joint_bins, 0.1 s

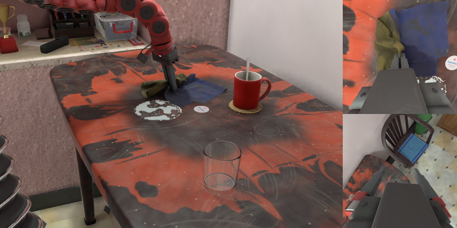R joints 40 33 -31 12 -1 -37 38, 748 -94 1240, 49 6 -87, -21 -96 -19, 80. L joints 29 0 32 21 54 -24 36, 289 570 737, 10 26 -96, 93 -36 0, 5. Torso joints 752. Camera 791 -563 1275, -36 81 -46, 91 41 1

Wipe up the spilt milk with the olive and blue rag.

128 128 128 128 128 128 128 255 140 127 129 133 136 124 134 0 128
